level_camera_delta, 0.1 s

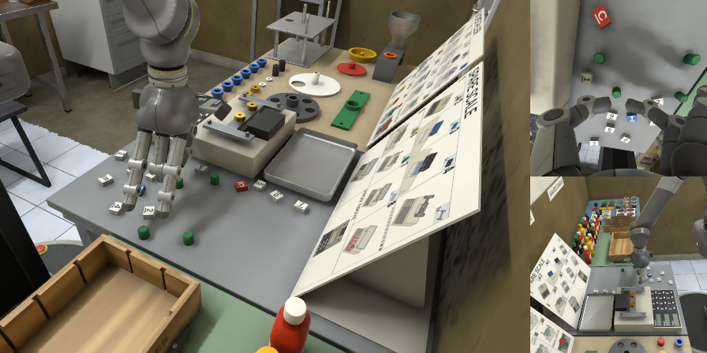R -139 427 533, -1 100 -4, -20 -4 -98, 21, tips 0 -23 158, 30 125 157, 0 21 160, -30 122 159. Camera 470, 4 63 78, 100 -7 0

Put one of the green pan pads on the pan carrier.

R500502500500500500501t500500500i500500500m500500499r500503497
